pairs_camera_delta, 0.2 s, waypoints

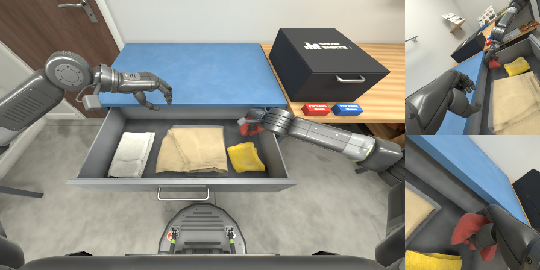R 216 -39 635, 0 48 88, 0 -88 48, 9, tips 17 37 122, 21 61 125, 4 62 124, -12 58 122, -27 59 109. L -135 -103 452, 28 40 87, -85 52 3, 31, tips 15 -24 124, 21 -69 125, 4 -70 125, -12 -71 121, -28 -72 109. Base. Head 0 48. Camera 597, 0 -54 -84

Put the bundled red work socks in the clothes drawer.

R: position x=-1 y=+2 z=+4 rotation rx=+0.0 ry=+0.0 rz=+0.0 grip=-9 thumb thumb_x=-1 thumb_y=+8 thumb_z=-3 index index_x=+0 index_y=-6 index_z=-2 middle middle_x=+0 middle_y=-2 middle_z=-1 ring ring_x=+0 ring_y=+0 ring_z=+0 little little_x=+0 little_y=+1 little_z=+0 | L: position x=+0 y=+0 z=+0 grip=+1 thumb thumb_x=+0 thumb_y=+1 thumb_z=+0 index index_x=+0 index_y=+0 index_z=+0 middle middle_x=+0 middle_y=+0 middle_z=+0 ring ring_x=+0 ring_y=+0 ring_z=+0 little little_x=+0 little_y=+0 little_z=+0
